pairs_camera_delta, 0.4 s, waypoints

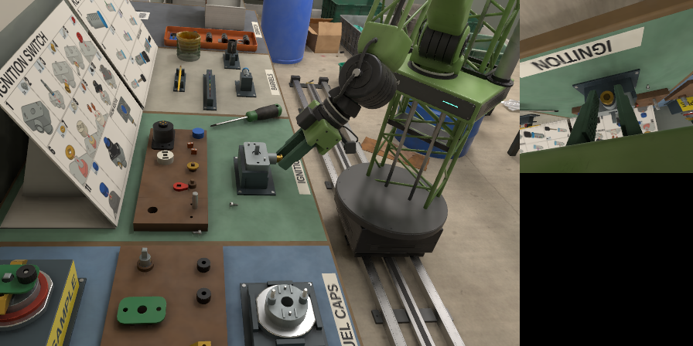R 42 -23 916, -68 63 38, 11 60 -79, 27. Base. Camera 559, 11 -80 -59

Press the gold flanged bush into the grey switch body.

position x=+10 y=+1 z=+2 | base forward=+0 left=+0 turn_left=+0.0
